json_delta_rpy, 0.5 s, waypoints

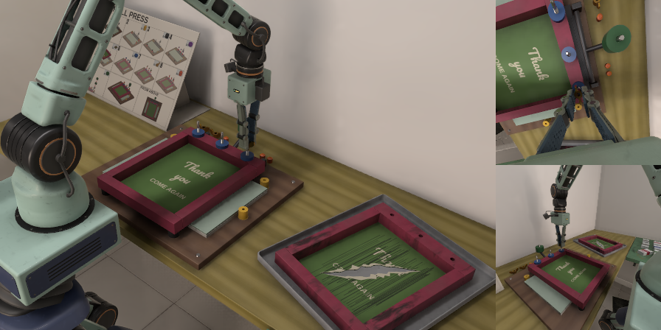R 523 -97 926, 0 0 -100, 100 -2 0, 17. Base. Camera -387 -781 1621, 66 49 -56, 62 -79 3

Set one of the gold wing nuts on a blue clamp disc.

{"arm": {"position": {"x": 0.0, "y": 0.0, "z": -22.0}, "rotation": {"roll": -0.5, "pitch": 0.1, "yaw": 0.1}, "grip": 0.06}, "base": {"forward": 0.0, "left": -0.1, "turn_left": 0.0}}
